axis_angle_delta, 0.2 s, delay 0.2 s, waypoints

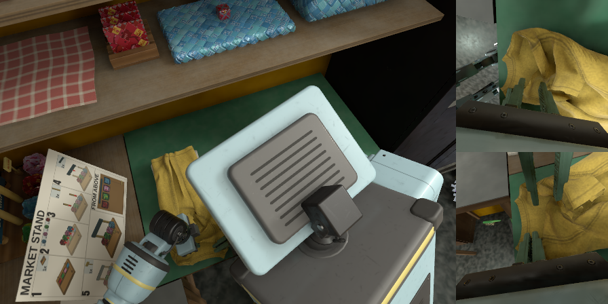R 332 120 18, 29 65 -70, 92 -40 2, 4. L 394 162 52, -8 -19 -98, 91 -41 0, 28. Base. Camera 127 216 980, 40 -33 -86, -70 -72 -4

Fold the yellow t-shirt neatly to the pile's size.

right position: 0.0 0.0 -0.1; rotation: -0.43 0.07 -0.90 0.1; gripper: 0.7
left position: 1.5 0.1 0.9; rotation: 0.00 0.04 1.00 10.8
base: 0.0 0.0 0.0
